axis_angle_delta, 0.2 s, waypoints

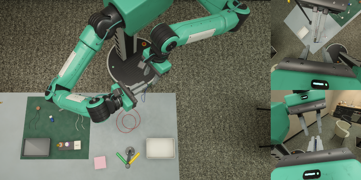R 432 -296 588, 8 94 -32, 98 -1 21, 7. L 425 -249 589, 20 -32 -92, -98 1 -22, 45. Camera 544 -432 1325, -15 13 -98, 62 78 1

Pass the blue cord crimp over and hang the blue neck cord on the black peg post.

right position: 0.4 -0.4 1.2; rotation: -0.46 0.13 -0.88 2.3; gripper: 0.0
left position: -2.2 2.6 0.8; rotation: -0.48 0.52 0.71 0.7
